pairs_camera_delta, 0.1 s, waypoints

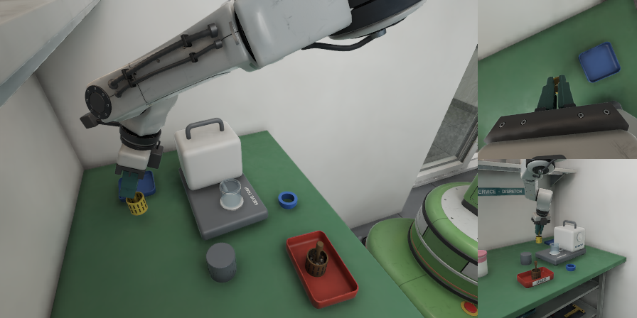R -227 61 553, -36 77 52, -10 -59 80, 10. Base. Camera 466, -5 -80 -60

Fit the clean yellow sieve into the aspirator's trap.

position x=+47 y=+4 z=-45 rotation rx=+0.0 ry=+0.1 rz=-0.1 grip=-10 | base forward=+0 left=+0 turn_left=+0.0
